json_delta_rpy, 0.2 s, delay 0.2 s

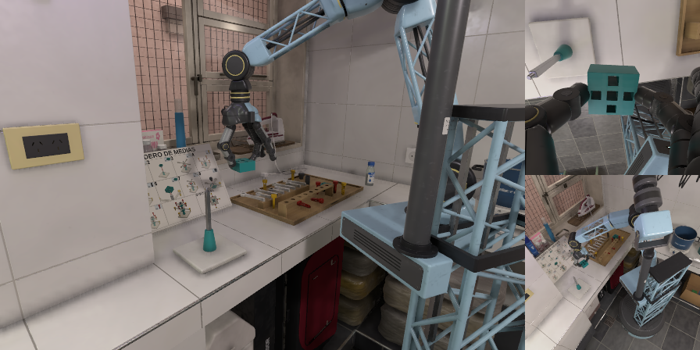R 400 457 292, 2 -4 -100, 27 -96 4, 52, tips 0 -39 176, 30 98 175, 0 36 178, -30 98 175. Base. Camera -502 727 503, 90 -34 -27, -35 -94 1

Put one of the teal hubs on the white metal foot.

{"arm": {"position": {"x": -28.2, "y": 38.3, "z": 2.5}, "rotation": {"roll": 0.4, "pitch": 0.2, "yaw": 2.5}, "grip": 0.24}}
